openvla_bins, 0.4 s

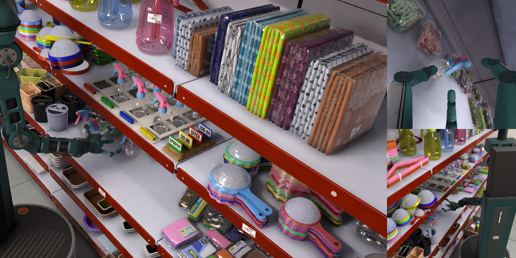R -363 59 1998, 72 -6 69, 69 0 -73, 86, tips 0 -41 152, 63 37 152, -35 20 153. Base. Camera 1315, 12 -82 -56

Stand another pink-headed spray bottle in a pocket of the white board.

130 128 132 129 126 126 149 128 128 128 128 128 128 128 128 128 128 128 128
